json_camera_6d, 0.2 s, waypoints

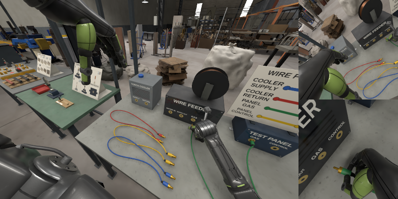R 272 196 639, -34 19 92, 87 45 23, 3, tips 18 34 106, 18 59 108, 6 45 63, -10 43 56, -22 42 51. L -105 -73 249, 0 79 61, -47 54 -70, 96, tips 15 12 123, 21 -106 124, 4 -106 125, -13 -107 122, -28 -104 102. Base. Camera 599, 0 -79 -61
{"right": {"position": [0.272, 0.196, 0.639], "rotation": [0.367, -0.875, 0.315, 0.865, 0.445, 0.231], "gripper": 0.003, "thumb": [0.018, 0.034, 0.106], "index": [0.018, 0.059, 0.108], "middle": [0.006, 0.045, 0.063], "ring": [-0.010, 0.043, 0.056], "little": [-0.022, 0.042, 0.051]}, "left": {"position": [-0.105, -0.073, 0.249], "rotation": [0.884, 0.282, -0.372, -0.467, 0.537, -0.702], "gripper": 0.096, "thumb": [0.015, 0.012, 0.123], "index": [0.021, -0.106, 0.124], "middle": [0.004, -0.106, 0.125], "ring": [-0.013, -0.107, 0.122], "little": [-0.028, -0.104, 0.102]}, "base": [0.000, 0.000, 0.000]}

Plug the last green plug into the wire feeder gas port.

{"right": {"position": [0.273, 0.191, 0.653], "rotation": [0.509, -0.808, 0.298, 0.810, 0.566, 0.150], "gripper": 0.000, "thumb": [0.019, 0.041, 0.102], "index": [0.019, 0.052, 0.105], "middle": [0.006, 0.044, 0.063], "ring": [-0.010, 0.043, 0.056], "little": [-0.021, 0.041, 0.051]}, "left": {"position": [-0.105, -0.073, 0.249], "rotation": [0.884, 0.282, -0.372, -0.467, 0.538, -0.702], "gripper": 0.096, "thumb": [0.015, 0.012, 0.123], "index": [0.021, -0.106, 0.124], "middle": [0.004, -0.106, 0.125], "ring": [-0.013, -0.107, 0.122], "little": [-0.028, -0.104, 0.102]}, "base": [0.000, 0.000, 0.000]}
